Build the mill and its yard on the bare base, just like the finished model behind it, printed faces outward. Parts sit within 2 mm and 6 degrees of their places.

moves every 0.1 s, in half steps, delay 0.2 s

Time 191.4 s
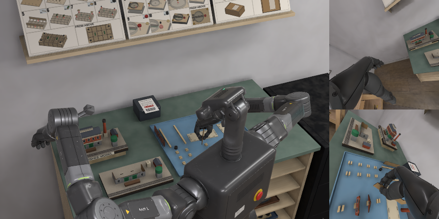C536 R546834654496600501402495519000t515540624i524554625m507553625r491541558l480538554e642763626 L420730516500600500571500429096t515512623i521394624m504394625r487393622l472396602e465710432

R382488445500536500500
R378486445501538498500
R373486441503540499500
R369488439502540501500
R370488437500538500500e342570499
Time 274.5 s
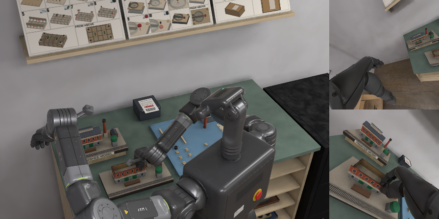C536 R480833604494599513460486591000t515541625i523555625m506555626r490541559l479538554e547760626 L419731516500600500571500429096t515512623i521394624m504394625r487393622l472396602e465710432

R505502504
hold
R503502503
R501502503
R501502503
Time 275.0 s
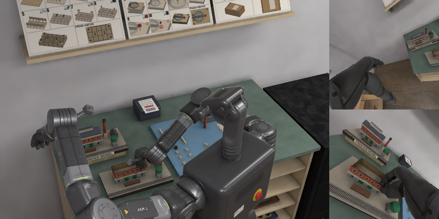C536 R480834605493599512460486591000t515541625i523555625m506555626r490541559l479538554e548760627 L419731516500600500571500429096t515512623i521394624m504394625r487393622l472396602e465710432

R501502503
R501502503498500499500
R501502503494500498500
R501502503493500497500
R501502503493500497500
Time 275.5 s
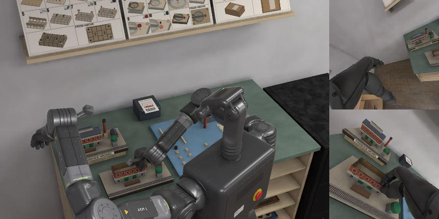C536 R480835606494599510460488591000t514541625i523554625m506555626r490541559l479538554e548761627 L419731516500600500571500429096t515512623i521394624m504394625r487393622l472396602e465710432

R502502501
hold
hold
hold
hold
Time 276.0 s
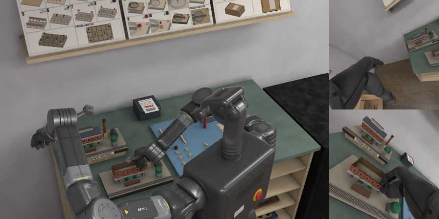C536 R480835606495600507460492591000t514541625i523554625m506555626r490541559l479538554e549761628 L419731516500600500571500429096t515512623i521394624m504394625r487393622l472396602e465710432

R503498499
R503496499
R502492501
R502488501
R501490498
R502494494
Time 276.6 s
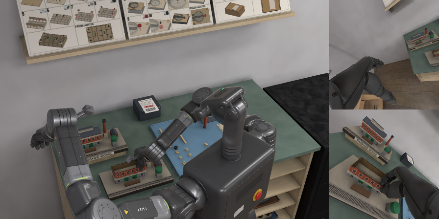C536 R480834606496600507460492591000t515541625i523555625m506555626r490541559l479538554e549760628 L419731516500600500571500429096t515512623i521394624m504394625r487393622l472396602e465710432

R502498496
R503500499
R502502501
hold
hold
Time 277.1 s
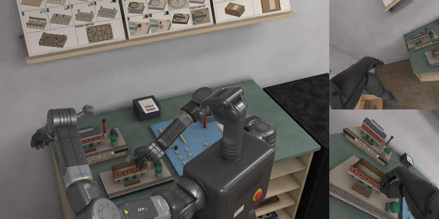C536 R480834605495600507460492591000t515541625i523555625m506555626r490541559l479538554e549760628 L419731516500600500571500429096t515512623i521394624m504394625r487393622l472396602e465710432

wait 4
R503496499502500501500
R505496498507500503500
R505496498510500502500e488494493
R504498500
R502500501
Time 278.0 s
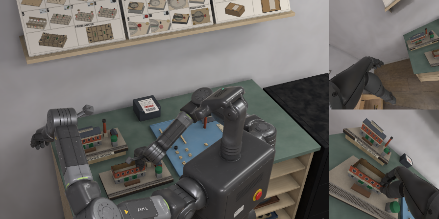C536 R480834605494599511460488591000t515541625i523555625m506555626r490541559l479538554e548760627 L419731516500600500571500429096t515512623i521394624m504394625r487393622l472396602e465710432

R503502503
R503502503
R503502503
R501502503
R502502501498500499500
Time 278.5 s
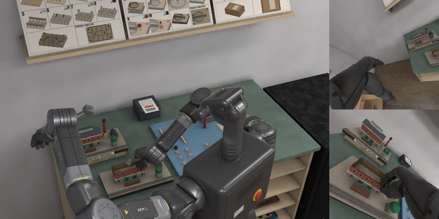C536 R480834605495599512460487591000t515541625i523555625m506555626r490541559l479538554e547760627 L419731516500600500571500429096t515512623i521394624m504394625r487393622l472396602e465710432

R502502501494500498500
R501502503492500499500
R500500504492502499500
hold
hold
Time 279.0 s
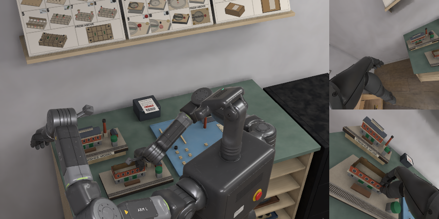C536 R480835606496600508460491591000t515541625i523555625m506555626r490541559l479538554e548761627 L419731516500600500571500429096t515512623i521394624m504394625r487393622l472396602e465710432

R503500499
hold
hold
Rt502512496i499494498m500494498l500500501
Rt501505498i500498499m500498499l500500501
Rt500499500i500501500m500501500l501500500
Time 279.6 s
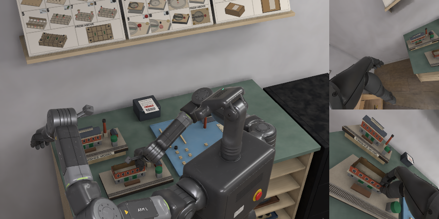C536 R480835606496600507461492592000t515541625i523555625m506555626r490541559l479538554e548761627 L419731516500600500571500429096t515512623i521394624m504394625r487393622l472396602e465710432

Rt500499500i500501500l500500499
Rt500498500i500502500m500502500
Rt500498500i500502500m500502500
Rt500495500i500505500m500505500r500500501l501500501
Rt500494500r500500502l500500503
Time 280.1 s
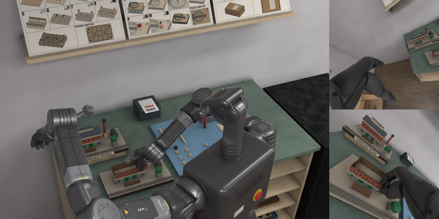C536 R480835606496600507461492592003t514539625i523557625m507557626r490541558l479538554e548761627 L419731516500600500571500429096t515512623i521394624m504394625r487393622l472396602e465710432

Ri500502500m500503500
Rr499501504l500500502
Rr500500504l501500502
R502490501t501500500
R502482501r500500502
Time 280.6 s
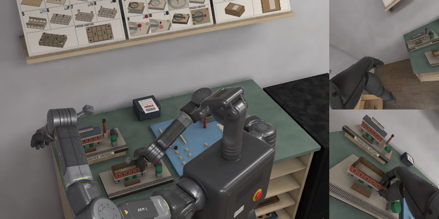C536 R480835606496600507461492592012t514533625i523560625m507561626r490541562l479538557e548761627 L419731516500600500571500429096t515512623i521394624m504394625r487393622l472396602e465710432

R502466501r500500502l500501501
R504454502e499470502
R504460502m500499499
Rr500499501l500500501
R503496499l500500501
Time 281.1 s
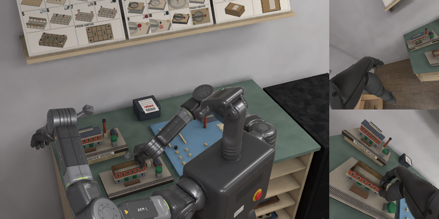C536 R480828606496600507461492592012t515533625i523560625m507561626r490541565l479539559e549756628 L419731516500600500571500429096t515512623i521394624m504394625r487393622l472396602e465710432

hold
hold
R514500508500504500500t500496499i500504500m500505500
R526500520500510500500t500490499i500510500m500510500
R544502534500516500500t500485500i500515500m500515500
R559502546498522499500t500482500i500518500m500517500
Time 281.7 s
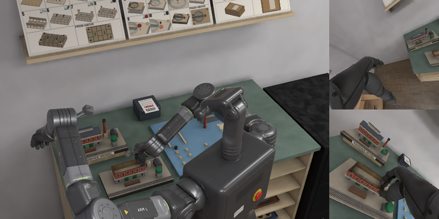C536 R482828607497600507464492593019t515530624i523564625m507564625r490540566l479539559e551756629 L419731516500600500571500429096t515512623i521394624m504394625r487393622l472396602e465710432

R579506561498532499500t500486500m500513500e557500530
R593506573498538499500t500492500i500508500e570496534
R603508582498542499500e583498535
R606508583498544499500e587502530
R608508584498544499500e591502525
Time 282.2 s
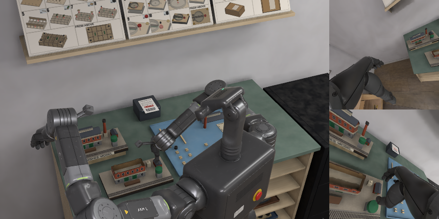C536 R502829623498600506490494599055t515512624i523582625m507582625r490540566l479539559e567756637 L419731516500600500571500429096t515512623i521394624m504394625r487393622l472396602e465710432

R604508582498544499500e592500519
R606510583498544499500e592500514
R606506583498544499500e596498509
R608510584498544499500e594500504
R606506583498544499500e585496499
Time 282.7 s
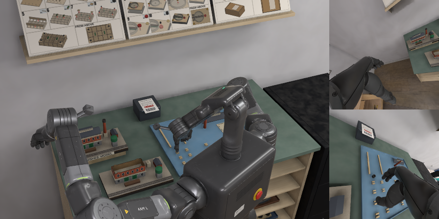C536 R529832644501600504529496596056t515511624i523582625m507582625r490540566l479539559e591757642 L419731516500600500571500429096t515512623i521394624m504394625r487393622l472396602e465711432

R606510583497544501500e578498494
R606508583497544501500e576500490
R604508582499542502500e570498488
R604508582500542500500e562498487
R606506583500544500500e551502487
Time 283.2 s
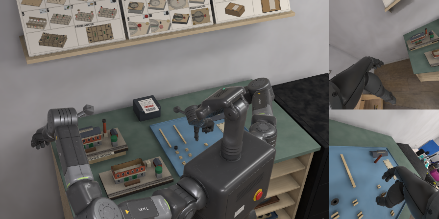C536 R555834665501600502563498578056t515511624i523582625m507582625r490540566l479539559e611756640 L419731516500600500571500429096t515512623i521394624m504394625r487393622l472396602e465710432

R604508582497544501500e542502487
R598508577499540502500e532500490
R588510569500536500500
R572514556500528500500
R554520542500522500500
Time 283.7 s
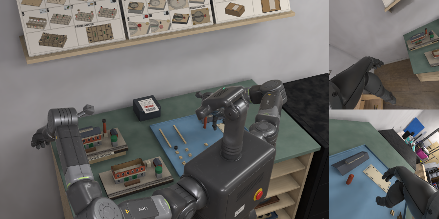C536 R581837686500600500586500550056t515511624i523582625m507582625r490540566l479539559e621756637 L419731517500600500571500429096t515512623i521394624m504394625r487393622l472396602e465710432

R533526525502514501500
R513526510
hold
R500504500
hold
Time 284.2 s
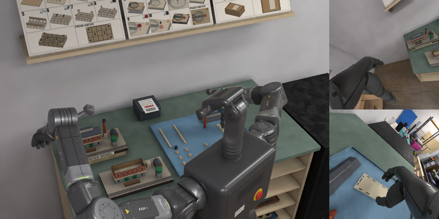C536 R589843692500600500591500541056t515511624i523582625m507582625r490540566l479539559e621759637 L419730517500600500571500429096t515512623i521394624m504394625r487393622l472396602e465710432

hold
R498498499
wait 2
R496498498
hold
R496498498
hold
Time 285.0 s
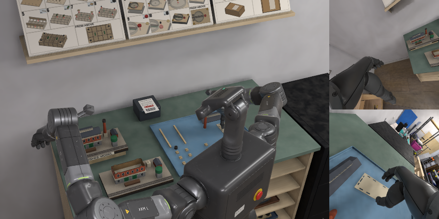C536 R588843692500600500591500541056t515511624i523582625m507582625r490540566l479539559e620759637 L419730517500600500571500429096t515512623i521394624m504394625r487393622l472396602e465710432

hold
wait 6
R503498499
hold
hold
hold
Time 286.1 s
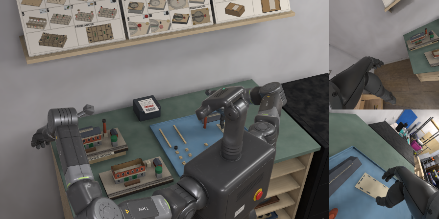C536 R588843692500600500591500541056t515511624i523582625m507582625r490540566l479539559e620759637 L419730517500600500571500429096t515512623i521394624m504394625r487393622l472396602e465710432

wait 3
R502512501
R502526501
R502534501
R500530500
R501522498
R500514500
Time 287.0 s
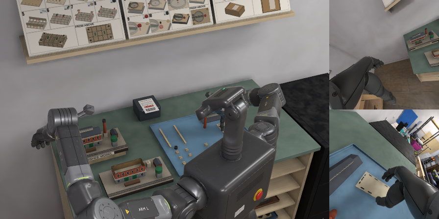C536 R589848692500600500591500541056t515511624i523582625m507582625r490540566l479539559e618762638 L419730517500600500571500429096t515512623i521394624m504394625r487393622l472396602e465710432

R501508498
hold
R500498500
hold
R500498500
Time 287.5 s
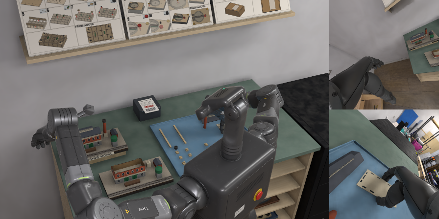C536 R589851692500600500591500541056t515511624i523582625m507582625r490540566l479539559e618763638 L419730516500600500571500429096t515512623i521394624m504394625r487393622l472396602e465710432

hold
R500500500
R500502500
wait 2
R501504498m500500501
hold
Ri501499500
Rm499501501
Rt500503500i500497500m499497500
R500502500t500509500i500492500m500492500
Rt500508500i500491500m500488500
Rt500503500i500499500m500499500
Rt501507499i499499499m500499499r500501498l500501499
Rt501510499i499497499m500497499r500500497l500501498
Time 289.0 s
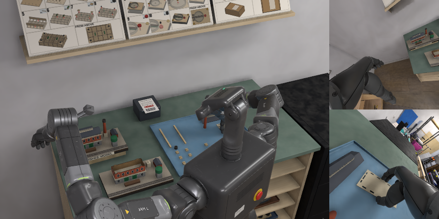C536 R589851692500600501591500541050t515513625i524578626m507578626r490540566l479539559e618763638 L419730516500600500571500429096t515512623i521394624m504394625r487393622l472396602e465710432

Rt501509499l501500497
Rr500500497l500500498
R501504498t500506499i500496500m500495499l500500498
Rt500508499i500496500r500500497l500501498
hold
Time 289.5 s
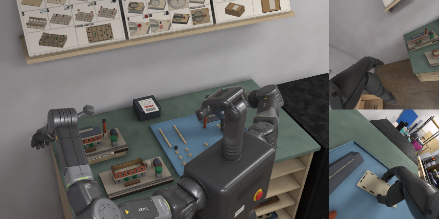C536 R589851692500600501591500541044t515518624i524576625m507578625r490540562l478540556e618763638 L419730516500600500571500429096t515512623i521394624m504394625r487393622l472396602e465710432

Rt500510499i500496500m499494499r500501497l501501498
R500498500t501511499i500495500m499493499l500501498
R500496500t501513498r500501498l500501498
R500490500
R501484498i499495499r499501498l500501498
R499476497
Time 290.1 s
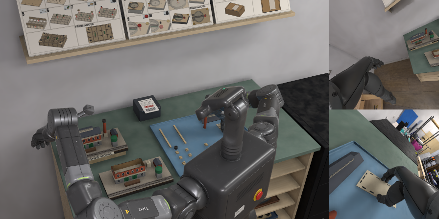C536 R589850692500600500591500541043t515519624i524575625m506578625r491541558l478541553e618762638 L419730517500600500571500429096t515512623i521394624m504394625r487393622l472396602e465710432

R499472497
R500472500r500501499
R502476501
R500482500
hold
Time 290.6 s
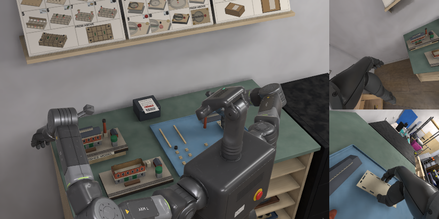C536 R589844692500600500591500541043t515519624i523576625m506578626r490542556l478542551e620760637 L419730517500600500571500429096t515512623i521394624m504394625r487393622l472396602e465710432

hold
hold
Rl501499501
hold
hold
Rl501499501
hold
Rl501499501
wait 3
R490490494500498500500
R476478484500492500500
R460464472500486500500
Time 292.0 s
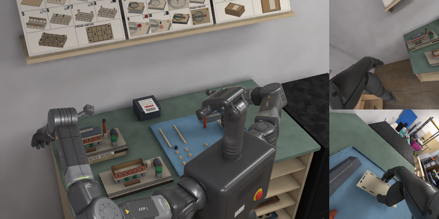C536 R589843692500600500591500541043t515519624i523576625m506578626r490543557l479540553e621760637 L419730517500600500571500429096t515512623i521394624m504394625r487393622l472396602e465710432

R446452464500480500500
R430442454500474500500
R417438444500470500500e484478506
R400452433500464500500e469482511
R390474426498460499500e453490515
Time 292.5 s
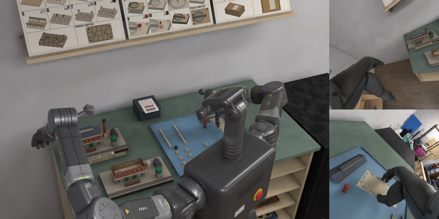C536 R576832683500600500583500555043t515519624i523576625m506578626r490543557l479540553e621756638 L419730517500600500571500429096t515512623i521394624m504394625r487393622l472396602e465710432

R383490421498458499500e439502516
R383490423500458500500e433498515
R385492422500458500500
R383492421499456502500
R383490421499456502500
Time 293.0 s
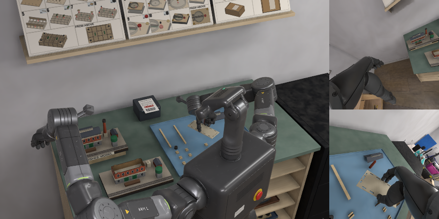C536 R547827664500600501559499581043t515519624i523576625m506578626r490543557l479540553e605755641 L419730517500600500571500429096t515512623i521394624m504394625r487393622l472396602e465710432

R385490422500458500500e409500501
R385488422500458500500e400492495
R385490422499458502500e401492489
R385492422499456502500e406500482
R385488422499458502500e407496479
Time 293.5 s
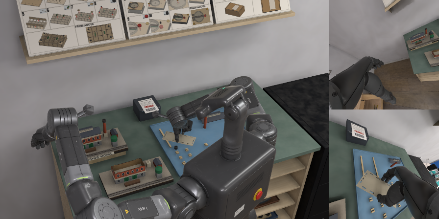C536 R517825644500600501525499597043t515519624i523576625m506578626r490543557l479540553e581755641 L419731517500600500571500429096t515512623i521394624m504394625r487393622l472396602e465711432

R387490423499458502500
R387492423500458500500
R388484425499458502500e416494463
R397492429499460502500e420498458
R411496439501466503500e436498462
